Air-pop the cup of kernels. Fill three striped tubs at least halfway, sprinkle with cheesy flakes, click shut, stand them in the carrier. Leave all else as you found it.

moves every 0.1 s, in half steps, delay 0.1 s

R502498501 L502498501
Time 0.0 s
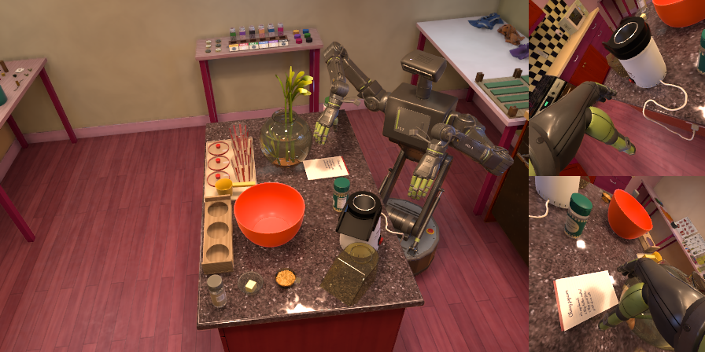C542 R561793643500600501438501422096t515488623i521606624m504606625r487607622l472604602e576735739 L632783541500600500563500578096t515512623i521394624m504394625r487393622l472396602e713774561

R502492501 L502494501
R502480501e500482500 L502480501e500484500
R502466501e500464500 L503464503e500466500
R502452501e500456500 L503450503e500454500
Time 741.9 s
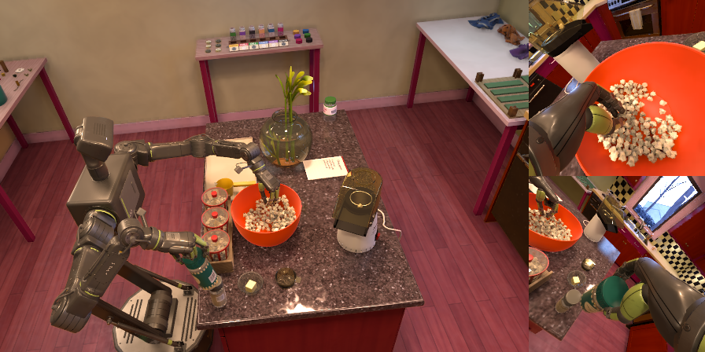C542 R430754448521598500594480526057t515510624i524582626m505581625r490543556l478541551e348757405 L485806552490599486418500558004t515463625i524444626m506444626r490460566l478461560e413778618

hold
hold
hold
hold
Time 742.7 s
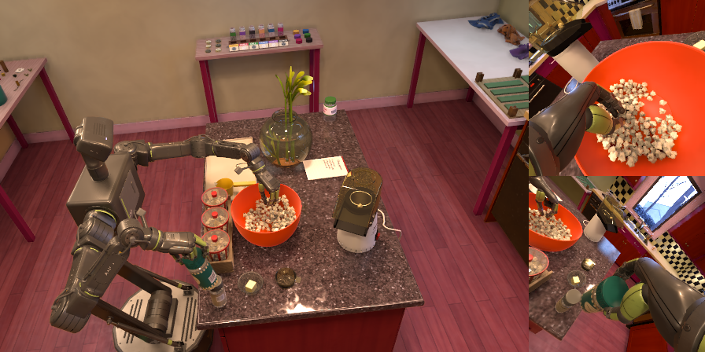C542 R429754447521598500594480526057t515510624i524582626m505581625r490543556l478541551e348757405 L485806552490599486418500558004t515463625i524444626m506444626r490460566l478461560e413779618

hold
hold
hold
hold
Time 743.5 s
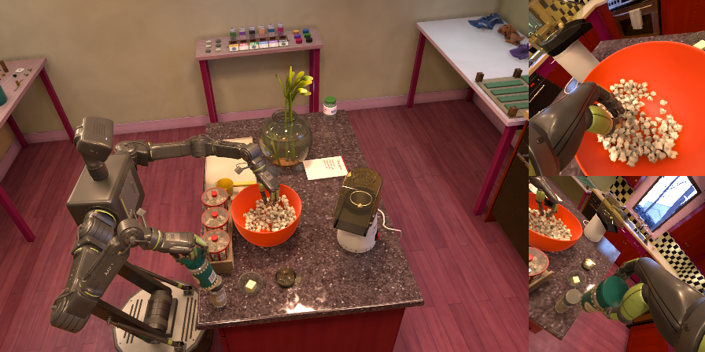C542 R429754447521598500594480526057t515510624i524582626m505581625r490543556l478541551e348757405 L486806552490599486418500558004t515463625i524444626m506444626r490460566l478461560e413779618

hold
hold
hold
Lt500511500i500489500m500489500
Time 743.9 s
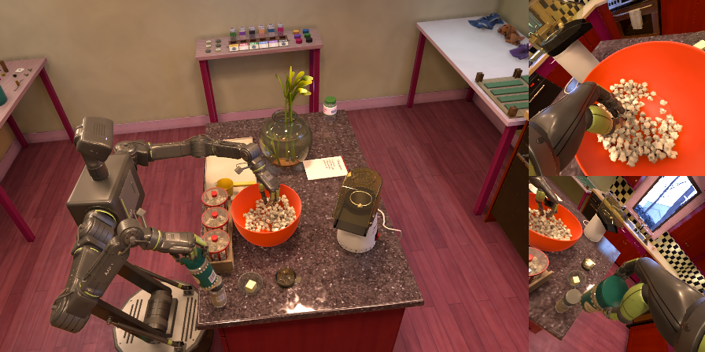C542 R429754447521598500594480526057t515510624i524582626m506581625r490543556l478541551e348757405 L486806552490599486418500558004t515463625i524444626m506444626r490460566l478461560e413779618

Lt500516500i500484500m500484500
hold
Li500492500
hold
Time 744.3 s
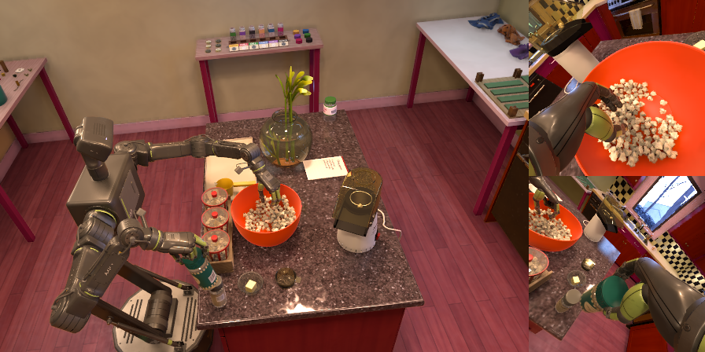C542 R429754447521598500594480526057t515510624i524582626m506581625r490543556l478541551e348757405 L486806552490599486418500558033t515477625i524429626m506429626r490460566l478461560e413779618

hold
hold
hold
hold
hold
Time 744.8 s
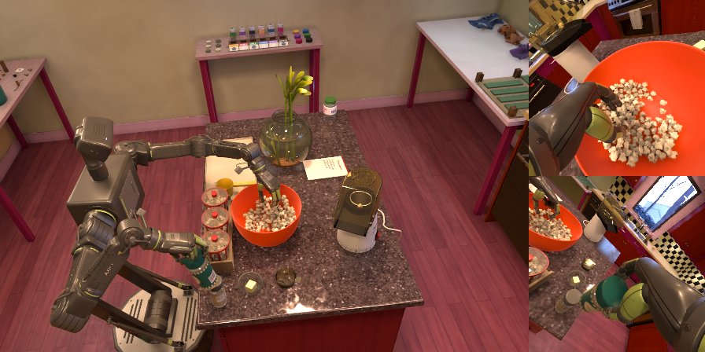C542 R429754447521598500594480526057t515510624i524582626m506581625r490543556l478541551e348757405 L486806552490599486418500558036t515479625i524428626m506428626r490460566l478461560e413779618

L496482501
L495464503
L497438503
L499420506
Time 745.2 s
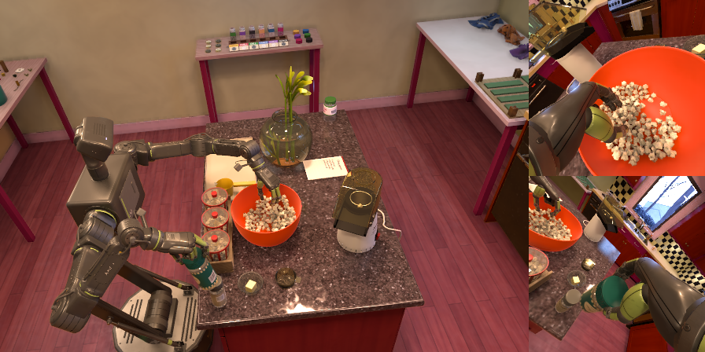C542 R430754448521598500594480526057t515510624i524582626m506581625r490543556l478541551e348757405 L485801552490599486418500558036t515479625i524428626m506428626r490460566l478461560e413777618

L507424520498494501500
L515442539498484501500
L528468563498476501500
L538488580496470501500
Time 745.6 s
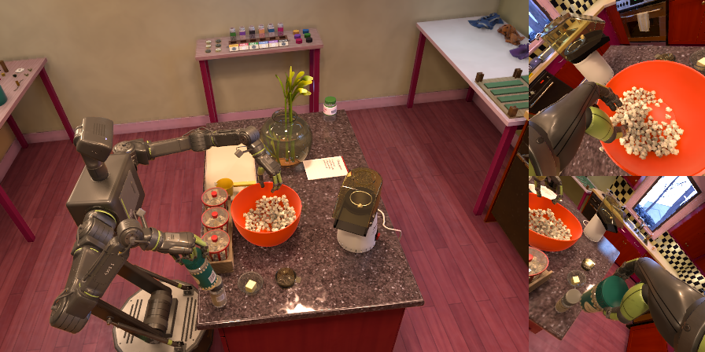C542 R429754447521598500594480526057t515510624i524582626m506581625r490543556l478541551e348757405 L488787557491598484414500551036t515479625i524428626m506428626r490460566l478461560e414769618

L542500587493466502500
L544502589496464501500
L542502587496464501500e497484514
L540502586496464501500
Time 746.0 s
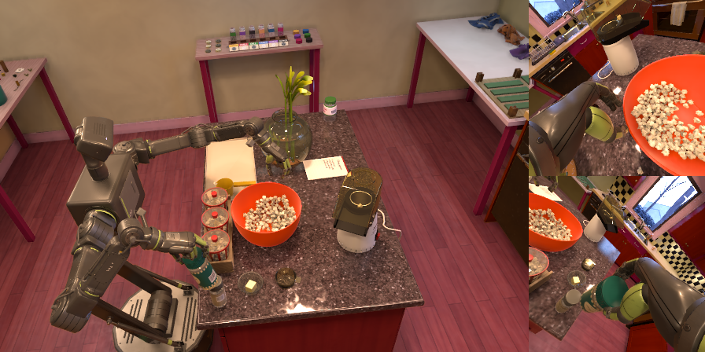C542 R430754448521598500594480526057t515510624i524582626m506581625r490543556l478541551e348757405 L498787576494597478404500528036t515479625i524428626m506428626r490460566l478461560e413768622

L539506582496466501500
L534520572498472501500
L524542553498480500500
L513568532498488500500
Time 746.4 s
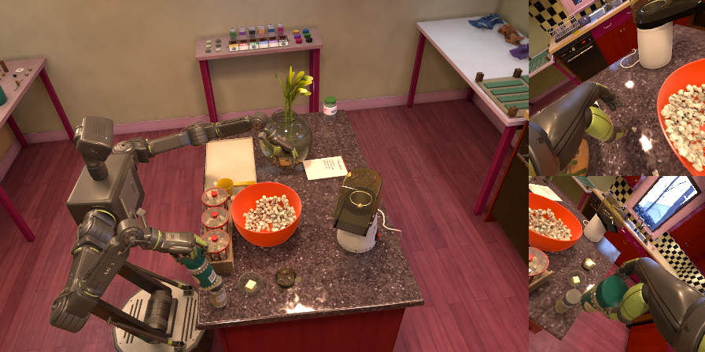C542 R429754447521598500594480526057t515510624i524582626m506581625r490543556l478541551e347756405 L507790592498597474400500505036t515479625i524428626m506428626r490460566l478461560e412765623

L504588516500494500500
L499596506
Rt504533494i498485498 L496596501
L496588501
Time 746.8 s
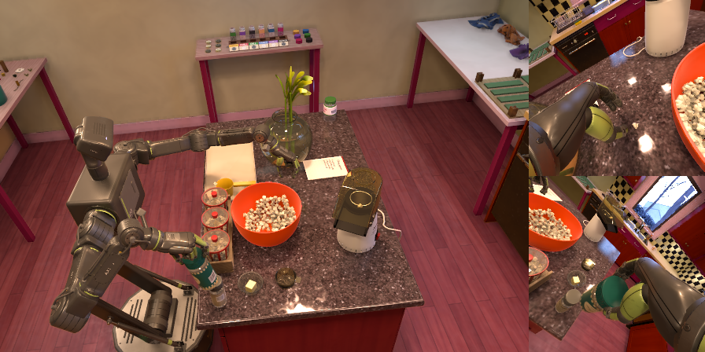C542 R430754448521598500594480526057t515510624i524582626m506581625r490543556l478541551e347756405 L509809594499597474400499501036t515479625i524428626m506428626r490460566l478461560e411774624

L496566501
L496542501
Rt501534493i498484498 L498518501
L498504501
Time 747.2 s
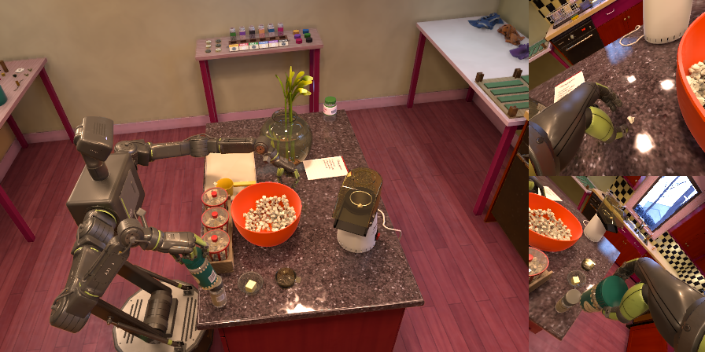C542 R429754448521598500594480526057t517510624i524582626m506581625r490543556l478541551e347756405 L508823594499597474400499501036t515479625i524428626m506428626r490460566l478461560e410782624

hold
hold
L498504501
L498512500
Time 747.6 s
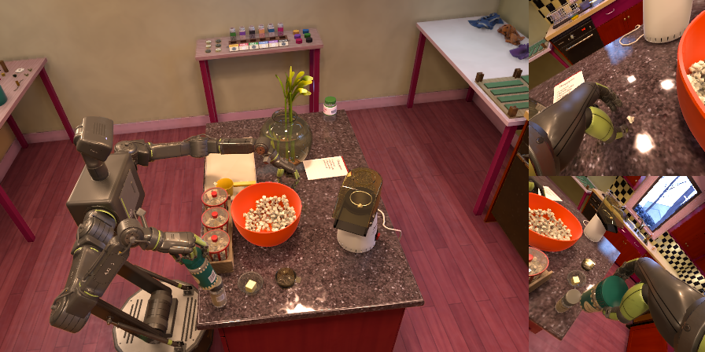C542 R429754447521598500594480526057t516510624i524582626m506581625r490543556l478541551e347756405 L508823594499597474400500501036t515479625i524428626m506428626r490460566l478461560e410782624

L498522493
L499526489
L499528489e500504492
L496526491e501506494
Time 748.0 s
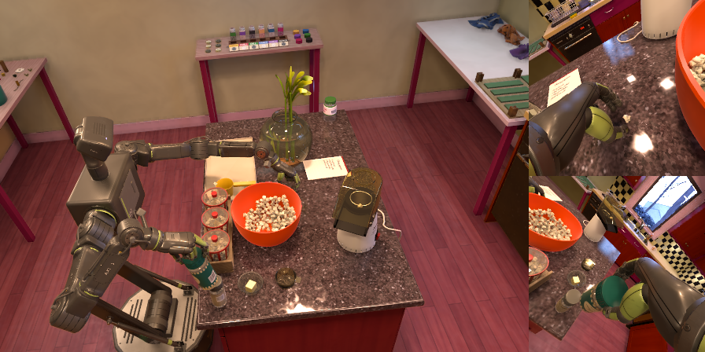C542 R429754448521598500594480526057t516510624i524582626m506581625r490543556l478541551e347756405 L509828592499596474400500501036t515479625i524428626m506428626r490460566l478461560e410784622

L497518495
L497510497
L498502501
hold
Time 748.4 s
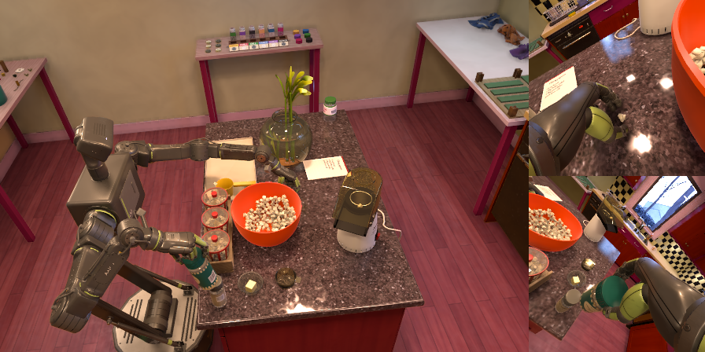C542 R429754447521598500594480526057t516510624i524582626m506581625r490543556l478541551e348757405 L509832591499597474400500501036t515479625i524428626m506428626r490460566l478461560e410786621

hold
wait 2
Rt500534493
L498502501
L496506501
